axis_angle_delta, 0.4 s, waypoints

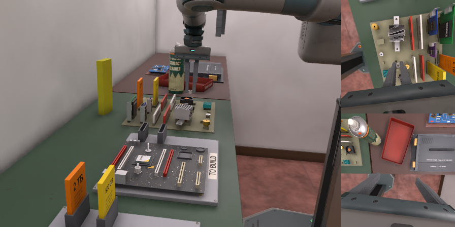R 474 -298 270, 0 0 -100, 0 -100 0, 128. L 511 165 94, 0 0 -100, 99 13 0, 14. Base. Camera 266 1342 411, 25 -91 -33, -96 -27 3

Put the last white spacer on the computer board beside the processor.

right position: 0.0 0.1 0.0; rotation: -0.94 0.35 0.03 0.1
left position: 0.8 16.1 0.1; rotation: 0.80 0.56 0.21 0.2; gripper: 0.0
base: 0.0 0.0 0.0
